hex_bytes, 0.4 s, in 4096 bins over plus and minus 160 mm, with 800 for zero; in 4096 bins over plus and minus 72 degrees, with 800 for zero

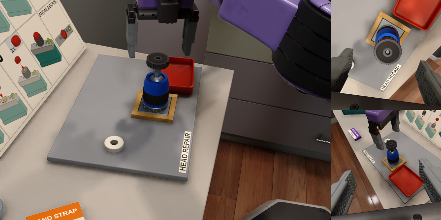R 171 260 850, -54 50 -68, -79 -2 62, 94. L 14 401 667, -3 100 4, 98 2 19, 94. Base. Camera 570, 4 64 77, 100 -6 0

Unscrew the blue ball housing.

8008008008008008000008427F688E7ED7E78B0000800800800
